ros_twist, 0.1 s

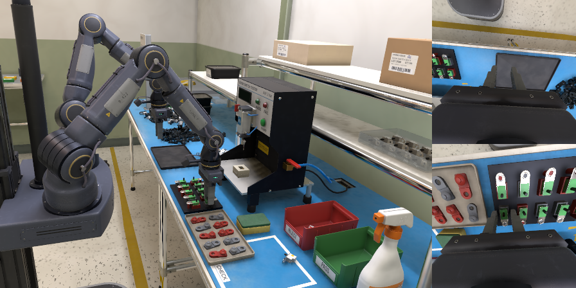R 492 -111 37, 0 0 -100, -2 100 0, 29. L 389 271 153, 0 0 -100, -2 100 0, 30. Base. Camera 139 -1120 622, 32 88 -34, 94 -33 5

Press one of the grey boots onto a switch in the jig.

right_twist: {linear: {x: -0.002, y: -0.007, z: 0.053}, angular: {x: 0.00, y: 0.00, z: 0.00}}
right_gripper: {position: 0.031}
left_twist: {linear: {x: 0.000, y: 0.000, z: 0.000}, angular: {x: 0.00, y: 0.00, z: 0.00}}
left_gripper: {position: 0.030}
cmd_vel: {linear: {x: 0.000, y: 0.000}, angular: {z: 0.00}}
